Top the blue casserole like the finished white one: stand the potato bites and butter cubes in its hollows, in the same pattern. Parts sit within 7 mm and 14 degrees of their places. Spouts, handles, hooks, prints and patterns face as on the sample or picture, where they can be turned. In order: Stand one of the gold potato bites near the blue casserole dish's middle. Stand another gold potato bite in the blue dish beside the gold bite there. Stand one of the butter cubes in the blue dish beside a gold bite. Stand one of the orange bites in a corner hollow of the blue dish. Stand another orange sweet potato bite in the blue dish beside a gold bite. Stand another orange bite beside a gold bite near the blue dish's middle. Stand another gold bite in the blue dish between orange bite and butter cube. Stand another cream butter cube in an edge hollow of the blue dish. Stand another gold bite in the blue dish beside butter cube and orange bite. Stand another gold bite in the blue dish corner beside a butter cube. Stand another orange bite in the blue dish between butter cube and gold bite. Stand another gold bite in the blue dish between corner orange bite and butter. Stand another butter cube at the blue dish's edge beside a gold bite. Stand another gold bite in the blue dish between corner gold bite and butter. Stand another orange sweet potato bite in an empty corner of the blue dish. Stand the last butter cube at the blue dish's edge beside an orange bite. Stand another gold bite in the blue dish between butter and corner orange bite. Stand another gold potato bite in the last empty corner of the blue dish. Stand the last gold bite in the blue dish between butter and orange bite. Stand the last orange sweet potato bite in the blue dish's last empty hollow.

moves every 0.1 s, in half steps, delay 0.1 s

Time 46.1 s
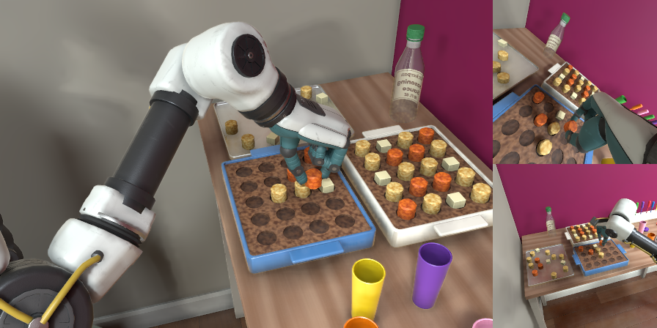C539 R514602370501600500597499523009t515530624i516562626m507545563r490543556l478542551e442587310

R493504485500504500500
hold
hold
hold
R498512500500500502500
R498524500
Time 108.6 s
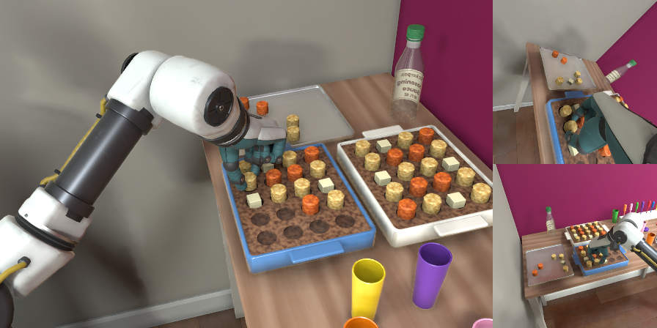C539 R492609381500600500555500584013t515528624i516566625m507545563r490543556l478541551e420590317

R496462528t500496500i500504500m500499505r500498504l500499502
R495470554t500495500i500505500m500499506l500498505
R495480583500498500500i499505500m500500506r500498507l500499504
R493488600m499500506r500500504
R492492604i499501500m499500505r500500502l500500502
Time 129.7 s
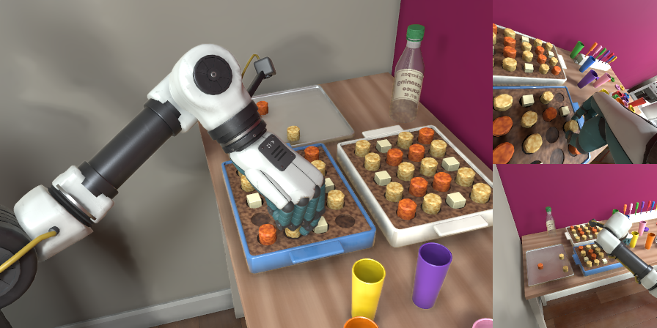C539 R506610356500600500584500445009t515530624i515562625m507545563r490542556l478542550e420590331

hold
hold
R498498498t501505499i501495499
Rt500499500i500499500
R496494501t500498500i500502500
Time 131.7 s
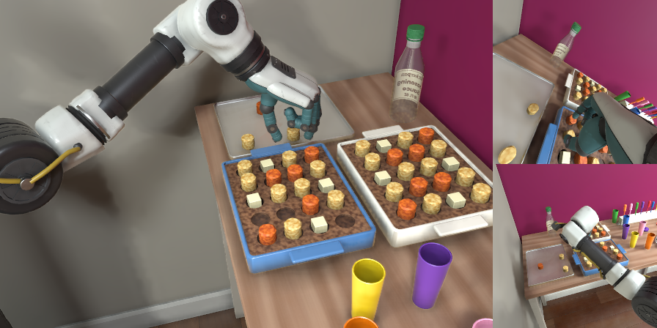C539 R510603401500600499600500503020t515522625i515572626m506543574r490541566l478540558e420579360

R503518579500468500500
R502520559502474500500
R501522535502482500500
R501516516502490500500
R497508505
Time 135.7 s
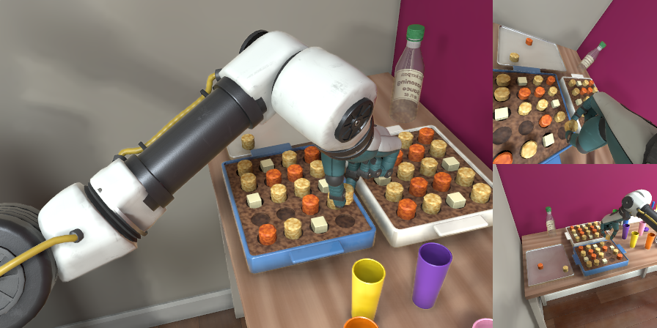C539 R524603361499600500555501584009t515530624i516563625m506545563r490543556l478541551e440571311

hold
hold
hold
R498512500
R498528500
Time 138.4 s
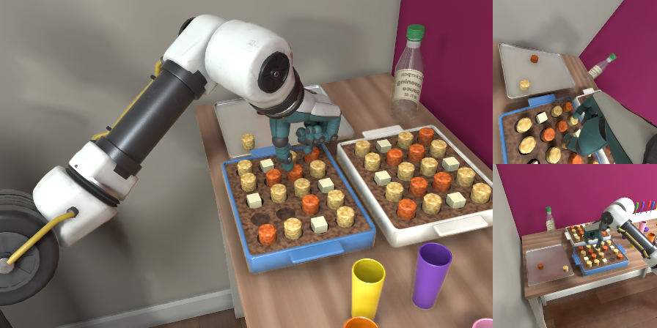C539 R509602386500600500566500575020t515523624i515572625m507543574r490541563l478540557e430583330

R443504588500514500500r500500502
R445508587500514500500l500500501
R448512583500514500500r500499501
R455518569500512500500r500499501
R464522553500510500500
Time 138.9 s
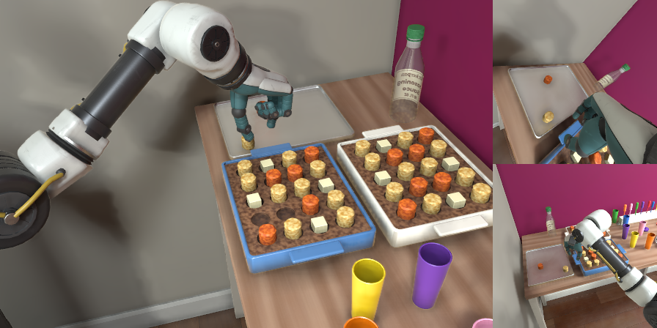C539 R496605408500600500575500566020t515523624i515572625m507543574r490541565l478540559e416586352

R478522531500506498500
R489518515500504498500
R495508505500502500500
hold
hold
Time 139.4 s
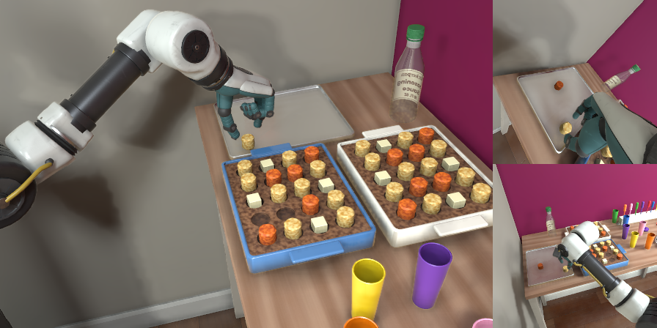C539 R491610416500600500579500562020t515523624i515572625m507543574r490540566l478540559e409587359

hold
R498510500
R500524500
R500528500
R498518500t500505500i500495500
R498510500t500511500i501489500
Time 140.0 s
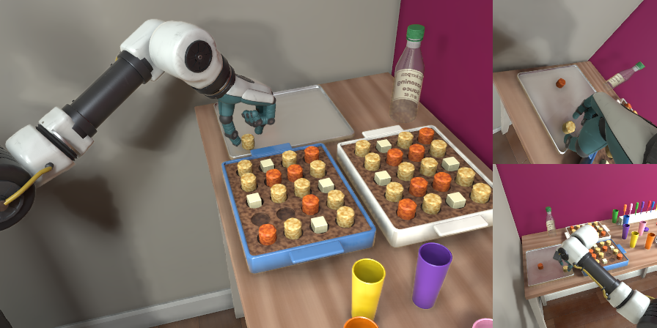C539 R491614416500600500579500562020t515523624i515572625m507543574r490540566l478540559e409587358

R498504500i501489500
R498500500t500501500i500498500
Rt500504498i500495498m500500498r500500498l501500499
Rt501509497i501491497m500500497r500500497l501500497
Rm500500497
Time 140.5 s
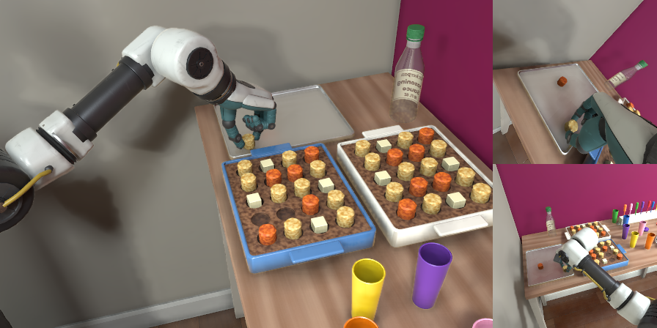C539 R491616416500600500579500562009t515530624i515564625m507543573r490540565l479540559e408588358

Rt501510498m500500497r500500497
R496490499i502491498m500500497r500500497l501501498
R496480499m500500497l501501498
R498462500m500500497r500500497l500500498
R498442500m500500497l500500498
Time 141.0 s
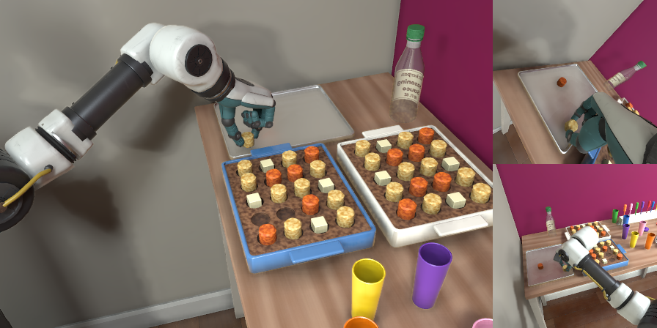C539 R491613416500600500579500562008t515531624i516563625m507543568r490540560l479540554e409587358

R500432482m500500497r500501497l500500498
R502440451500498500500
R505458417500494500500m500501498r500501498l500501498
R505476397500492500500
R507488390500492500500
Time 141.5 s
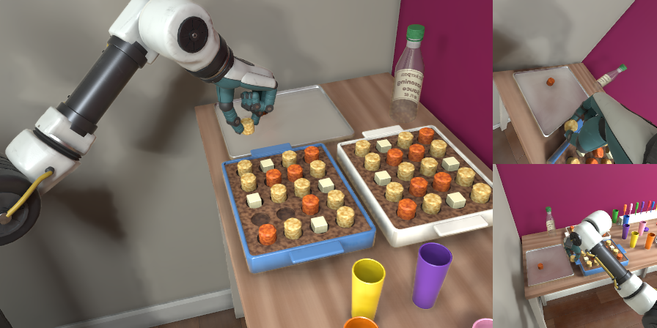C539 R492601401501600500577499564008t515531624i516563625m507544564r490541557l478541551e414589347

R507496390500492500500m500501499r500501499l500501499
R507498388498492500500
R507498388500492500500
R507498398500492502500r499502499
R505502417500494502500
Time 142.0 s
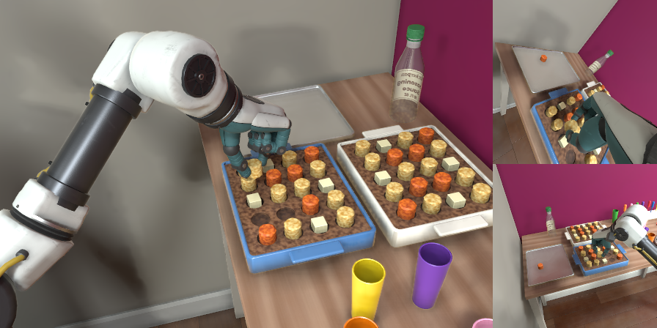C539 R494601373501600500572500570009t515531624i516563625m507545563r490542556l478542551e422588309

R502504440500496500500
R500506463500496500500
R498504482
R498502492
hold
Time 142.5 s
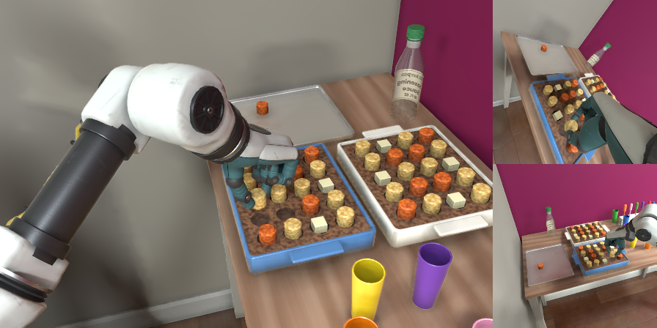C539 R495603363500600500570500572009t515531624i516563625m507545563r490543555l478542551e424581294

hold
hold
R500512500
R502526500
R500530500
R498524500
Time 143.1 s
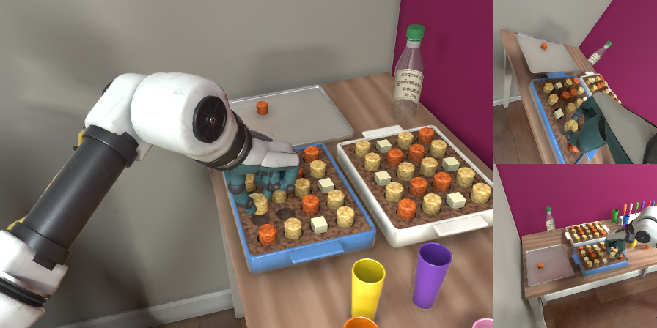C539 R496607363500600500570500571009t515531624i516563625m507545563r490543555l478542551e422583294

R496516501
R498508500
hold
R498498500
hold
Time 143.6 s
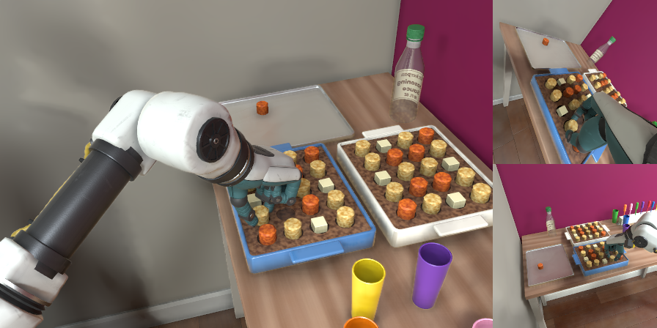C539 R496611363500600500570500571009t515531624i516563625m507545563r490543555l478542551e421584295

Rt502509497i500491497
hold
Rt501505499i500495499
Rt499500500i501500500
Rt499498500i501502500
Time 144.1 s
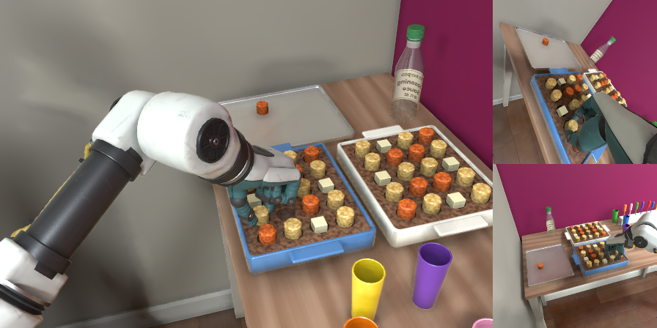C539 R496611363500600500570500571009t516530624i515564625m507545563r490543555l478542551e421584295

R498492500t499496500i501504500
R498482500t500497500
R498468500t500497500m500500501r500499501l500500501
R499462515i499501500m500499505r500498504l500498503
R498462537t500498500i499501500m500500506l501497504
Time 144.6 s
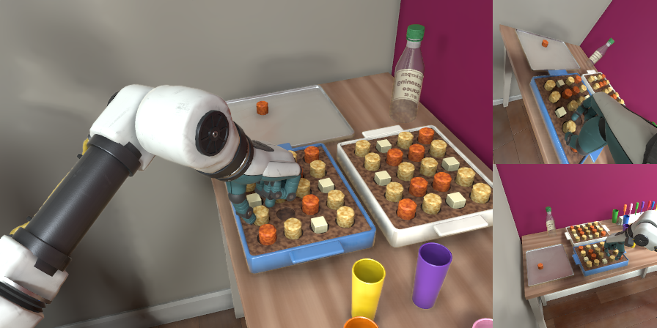C539 R496608363500600500570500572015t515527624i516568625m507545563r490543556l478542551e422583294

R500472567500502500500t500496500i499503500m500500506r500499506l501499504
R501482592500504500500m500500502l501498503
R500490606500506500500m499500502l501498503
R499494611498506500500i500501500m499500502r500500502l501499503
R499496609498506498500r500500502
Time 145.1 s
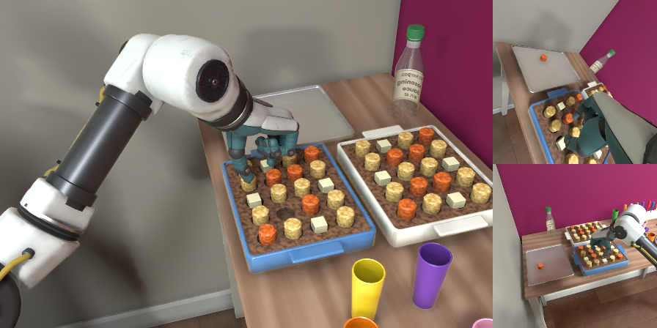C539 R496603381500600500572500570020t515523624i515571625m507545570r490541563l479539556e422589322

R501496608500504498500m500500502r500500502
R501496608500504498500m500500502r500500502l500500501
R501498608500506500500l500500501
R501500608502506500500r500499501
R501502608502506498500m500499501
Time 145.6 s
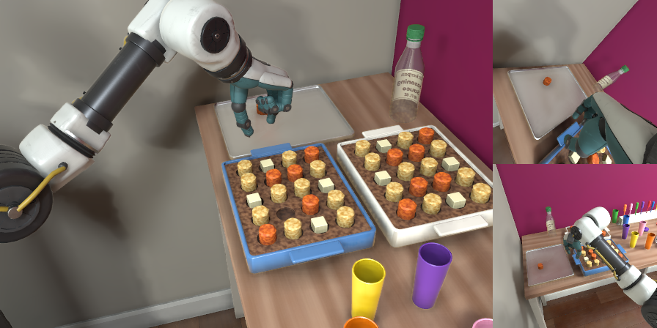C539 R497603409499600499575501566021t515522624i515572625m506544573r490541565l479539559e418584354

R500504606
R500508604500504498500
R500514596500506500500m500500501
R500520576
R501522551502504498500
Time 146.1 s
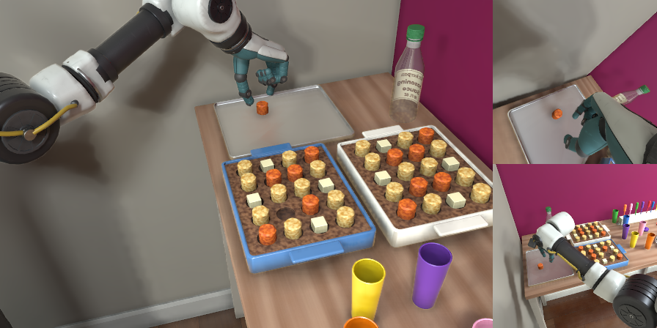C539 R497605437499600499578501563020t515522624i515572625m506543574r490540566l479539559e417570374

R500522529
R498514511
hold
hold
R498498498
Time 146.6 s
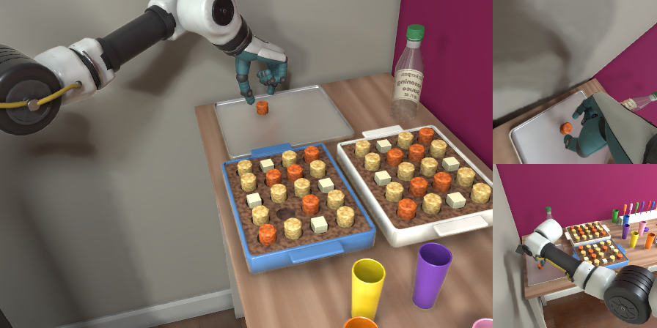C539 R498610445500600499579500562020t515522624i515572625m506543574r490540566l479539559e418565378

hold
R498500498
R500510500
R500522500500502502500
R500524500
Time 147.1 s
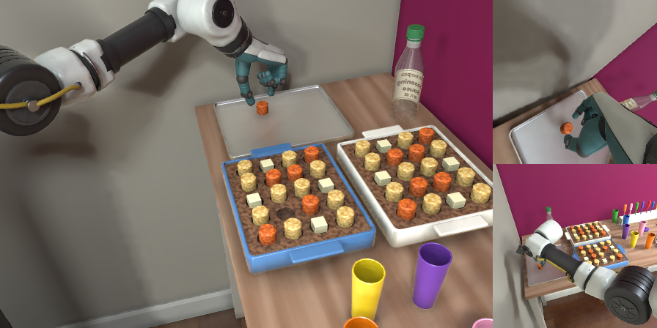C539 R498612445500600500579500562020t515522624i515572625m506543574r490540566l479539559e418564378

R498518498t500505500i500495500
R498510498t500511500i500489500
R498504498i500489500
R498500500t500501500i500498499
Rt501504499i501495498m500500498r500501498l500501499
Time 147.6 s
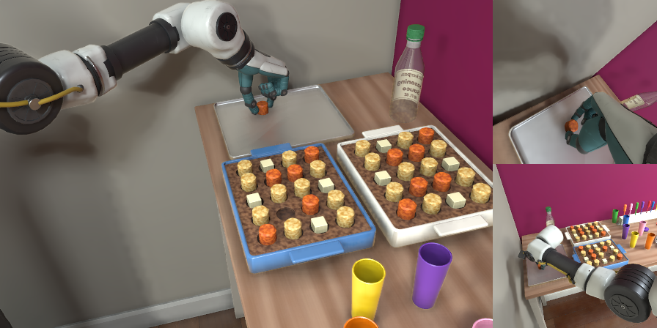C539 R498617445499600500579501561010t515529624i515564626m506543574r490540566l479539559e419564378

Rt501509497i501491497m500500497r500500497l501500497
Rt501510497l501501497
Rt501510498i501491498m500500497r500500497
R496488499t501510498m500500497r500500497l501501498
R496478499502498498500m500500497l500500498
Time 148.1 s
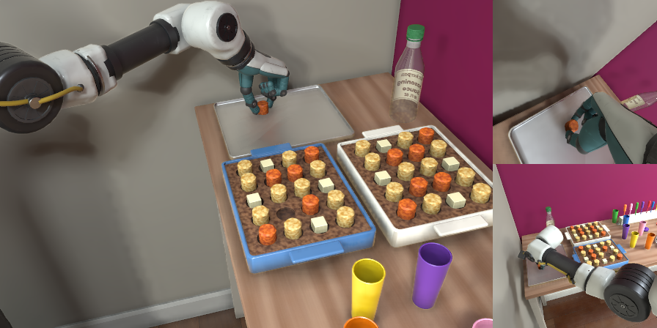C539 R498617445499600500579501561008t515530624i515563625m506544571r490540563l479540556e419564378

R497464495502502498500i502490497m500500497r500500497l500500498
R497456484500512498500
R499452467500522500500m500500497r500501497l500501498
R500456445500530500500
R505464425500534500500m500500497r500501498l500501498
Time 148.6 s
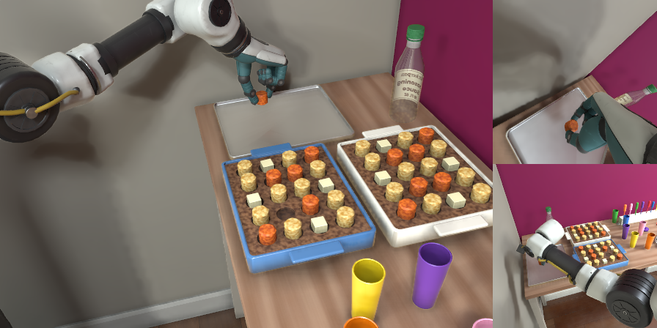C539 R498609442500600501584499555008t515530624i516563625m506544567r490540559l479540553e417568377

R505472417498536500500
R504480415498538500500m500501498r500501499l500501499
R504484413500538500500
R504488413500536500500
R506488413498536500500m500500499r500501499
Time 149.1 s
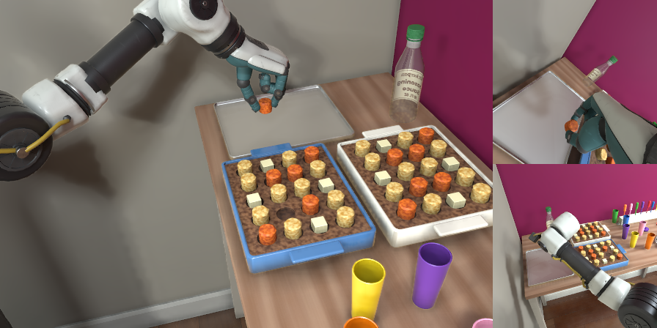C539 R500602418501600501597499522009t515530624i516563625m506545564r490542557l478542551e414579367

R504492415498536500500
R506492413498538500500
R504494415500536500500
R504492415500536500500
R504496415498536500500
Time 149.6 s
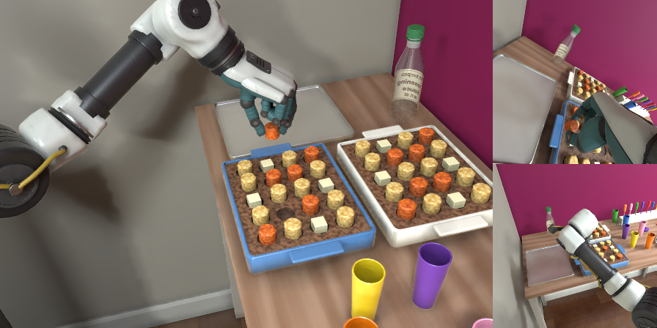C539 R502601398501600501600499493009t515530624i516563625m506545563r490543556l478542551e415584359

R504496415498536500500
R504498415500536500500
R504498413500538500500
R504500421498534500500
R503502436498528500500
